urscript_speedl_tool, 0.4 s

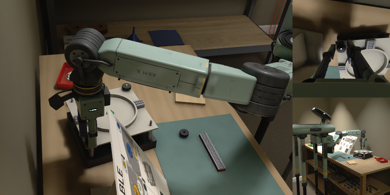R -94 598 576, 0 100 0, -36 0 93, 33. Base. Camera 703, 5 63 78, 100 -7 0

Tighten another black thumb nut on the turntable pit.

speedl(in_tool([0.001, -0.002, 0.000, 0.00, 0.00, -1.33]), a=5)
rq_move(255)
set_base([0.000, 0.000, 0.000])
